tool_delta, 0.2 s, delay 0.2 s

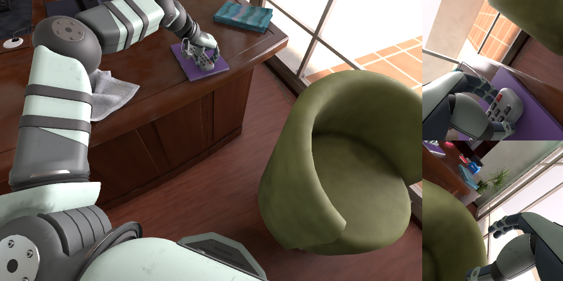R 625 321 243, -12 93 36, -26 -38 89, 62, tips 13 2 105, 20 77 106, 6 77 105, -8 34 55. L -17 445 603, -6 99 15, -91 0 -42, 39, tips 13 -10 104, 20 -63 105, 5 -61 105, -9 -36 47. Camera 1237, 0 84 53, 100 0 0

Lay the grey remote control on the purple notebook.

R500500500500500500501t500500500i500500500m500500500r500500499 L498555487500504499502t500501500i500499500m500499500r500500501
